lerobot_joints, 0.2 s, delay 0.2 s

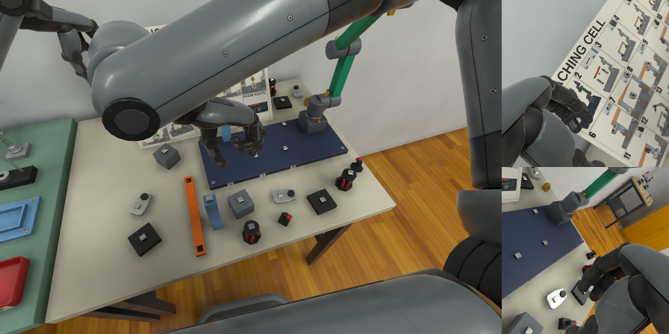R joints 116 42 -88 123 116 -110 163, 389 -40 195, -21 -8 -97, 37 -93 0, 41, tips 17 18 123, 26 76 124, 6 75 124, -13 41 66. L joints 49 50 -17 105 60 -92 18, 632 215 251, 0 0 -100, -92 39 0, 45, tips 17 -16 123, 26 -78 124, 6 -77 125, -13 -40 66. Torso joints 538. Base. Head -11 54. Camera 122 -14 523, 57 -12 -81, -20 -98 0
{"right_j1.pos": 115.6, "right_j2.pos": 41.6, "right_j3.pos": -88.2, "right_j4.pos": 122.7, "right_j5.pos": 116.1, "right_j6.pos": -109.7, "right_j7.pos": 162.9, "right_grip.pos": 43, "right_thumb_x.pos": 17.0, "right_thumb_y.pos": 17.7, "right_thumb_z.pos": 123.3, "right_index_x.pos": 26.2, "right_index_y.pos": 75.6, "right_index_z.pos": 124.5, "right_middle_x.pos": 5.6, "right_middle_y.pos": 75.5, "right_middle_z.pos": 124.4, "right_ring_x.pos": -13.1, "right_ring_y.pos": 40.6, "right_ring_z.pos": 66.3, "left_j1.pos": 48.9, "left_j2.pos": 49.6, "left_j3.pos": -16.8, "left_j4.pos": 105.2, "left_j5.pos": 59.9, "left_j6.pos": -91.9, "left_j7.pos": 18.3, "left_grip.pos": 47, "left_thumb_x.pos": 16.6, "left_thumb_y.pos": -15.8, "left_thumb_z.pos": 123.3, "left_index_x.pos": 26.4, "left_index_y.pos": -77.7, "left_index_z.pos": 124.5, "left_middle_x.pos": 5.6, "left_middle_y.pos": -77.4, "left_middle_z.pos": 124.7, "left_ring_x.pos": -13.1, "left_ring_y.pos": -40.3, "left_ring_z.pos": 66.5, "t1.pos": 538.3, "forward.pos": 0.0, "left.pos": 0.0, "turn_left.pos": 0.0, "pan.pos": -11.4, "tilt.pos": 54.3}

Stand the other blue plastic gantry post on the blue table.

{"right_j1.pos": 129.1, "right_j2.pos": 27.3, "right_j3.pos": -98.7, "right_j4.pos": 111.9, "right_j5.pos": 137.9, "right_j6.pos": -96.6, "right_j7.pos": 172.3, "right_grip.pos": 43, "right_thumb_x.pos": 17.0, "right_thumb_y.pos": 17.6, "right_thumb_z.pos": 123.2, "right_index_x.pos": 26.1, "right_index_y.pos": 76.1, "right_index_z.pos": 124.4, "right_middle_x.pos": 5.6, "right_middle_y.pos": 75.3, "right_middle_z.pos": 124.4, "right_ring_x.pos": -13.0, "right_ring_y.pos": 40.7, "right_ring_z.pos": 66.3, "left_j1.pos": 48.6, "left_j2.pos": 50.2, "left_j3.pos": -16.1, "left_j4.pos": 104.9, "left_j5.pos": 59.8, "left_j6.pos": -92.0, "left_j7.pos": 18.6, "left_grip.pos": 47, "left_thumb_x.pos": 17.3, "left_thumb_y.pos": -16.3, "left_thumb_z.pos": 123.2, "left_index_x.pos": 25.9, "left_index_y.pos": -77.2, "left_index_z.pos": 124.4, "left_middle_x.pos": 5.6, "left_middle_y.pos": -77.5, "left_middle_z.pos": 124.0, "left_ring_x.pos": -13.2, "left_ring_y.pos": -40.3, "left_ring_z.pos": 66.6, "t1.pos": 538.0, "forward.pos": 0.0, "left.pos": 0.0, "turn_left.pos": 0.0, "pan.pos": -11.4, "tilt.pos": 54.3}
